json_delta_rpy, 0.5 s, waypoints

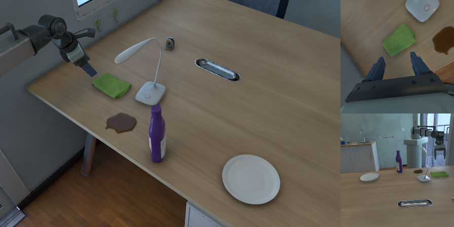R 713 -596 789, 23 -33 -92, -94 -32 -11, 70. Camera -239 -762 1525, 67 -10 -74, -15 -99 0

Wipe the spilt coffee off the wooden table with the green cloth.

{"arm": {"position": {"x": 30.7, "y": -57.1, "z": -55.2}, "rotation": {"roll": -9.2, "pitch": 3.9, "yaw": 14.7}}}
